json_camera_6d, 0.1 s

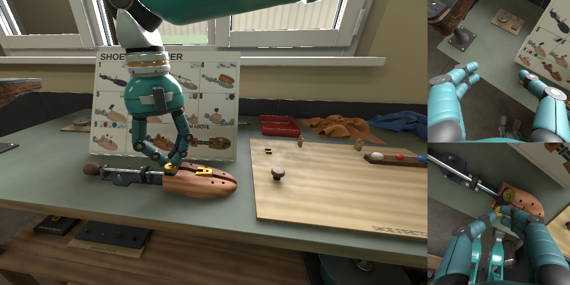R -89 27 319, 4 88 47, 89 -24 38, 4, tips 0 -11 145, 12 10 147, -12 10 147. L -395 -127 231, -23 43 87, 93 -17 33, 69, tips 0 44 145, 12 -43 147, -12 -43 147. Base. Head -7 28. Camera 253, 0 -89 -46
{"right": {"position": [-0.089, 0.027, 0.319], "rotation": [-0.445, -0.405, 0.799, 0.895, -0.241, 0.376], "gripper": 0.004, "thumb": [0.000, -0.011, 0.145], "index": [0.012, 0.010, 0.147], "middle": [-0.012, 0.010, 0.147]}, "left": {"position": [-0.395, -0.127, 0.231], "rotation": [-0.293, -0.886, 0.359, 0.928, -0.174, 0.329], "gripper": 0.069, "thumb": [0.000, 0.044, 0.145], "index": [0.012, -0.043, 0.147], "middle": [-0.012, -0.043, 0.147]}, "base": [0.000, 0.000, 0.000], "head": [-0.121, 0.480]}

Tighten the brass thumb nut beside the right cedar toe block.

{"right": {"position": [-0.088, 0.027, 0.318], "rotation": [-0.803, -0.271, 0.531, 0.596, -0.400, 0.696], "gripper": 0.004, "thumb": [0.000, -0.012, 0.146], "index": [0.012, 0.010, 0.147], "middle": [-0.012, 0.011, 0.147]}, "left": {"position": [-0.395, -0.127, 0.231], "rotation": [-0.293, -0.886, 0.360, 0.928, -0.173, 0.329], "gripper": 0.070, "thumb": [0.000, 0.044, 0.145], "index": [0.012, -0.043, 0.147], "middle": [-0.012, -0.043, 0.147]}, "base": [0.000, 0.000, 0.000], "head": [-0.120, 0.480]}
